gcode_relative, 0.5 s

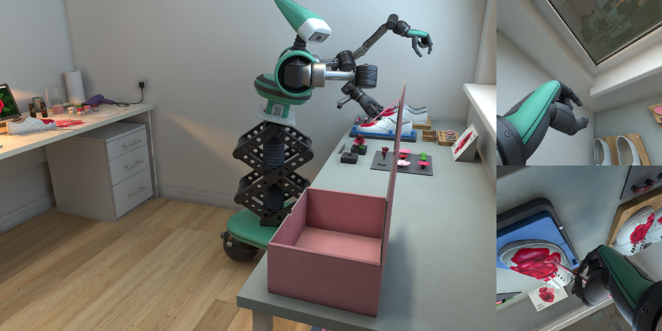R 490 -5 82, 52 -83 -17, 51 47 -72, 0, tips 18 35 107, 19 53 108, 7 44 67, -10 42 59, -22 40 54. L 699 126 365, 35 0 -94, -94 1 -35, 13, tips 15 -27 124, 15 -67 125, 6 -43 74, -10 -40 66, -21 -39 60. Base. Camera 51 -1978 519, -10 94 -34, 99 10 -2

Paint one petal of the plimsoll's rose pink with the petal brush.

T1 G91 G1 X4.9 Y-3.3 Z3.0 A3.0 B-0.9 C0.0 S0.0
T2 G91 G1 X0.0 Y0.0 Z0.0 A0.0 B0.0 C0.0 S13.7
